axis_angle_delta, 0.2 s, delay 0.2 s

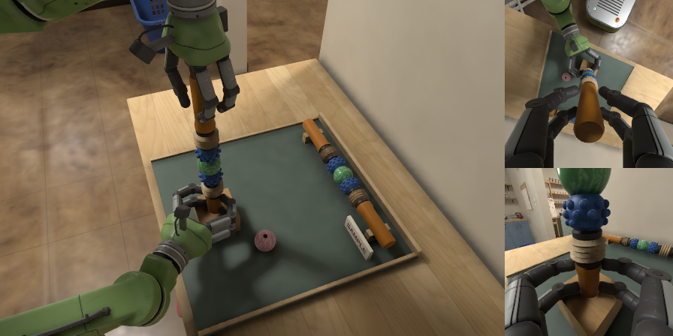R 643 6 88, 70 70 -14, 70 -71 0, 28, tips 18 -22 129, 18 22 129, -18 20 129, -18 -20 129. L 637 2 340, 0 1 -100, -35 94 0, 28, tips 18 22 147, 18 -22 147, -18 -22 147, -18 22 147. Base. Camera 541 -460 731, 23 61 -76, 94 -35 1

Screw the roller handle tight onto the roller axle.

right position: 0.0 0.0 0.0; gripper: 1.3; thumb: 0.0 0.7 -0.3; index: 0.0 -1.3 -0.4; middle: 0.0 -1.1 -0.5; ring: 0.0 1.3 -0.7
left position: 0.0 0.0 0.0; rotation: -0.01 -0.01 1.00 50.3; gripper: 2.7; thumb: 0.0 0.0 0.0; index: 0.0 0.0 0.0; middle: 0.0 0.0 0.0; ring: 0.0 0.0 0.0
base: 0.0 0.0 0.0
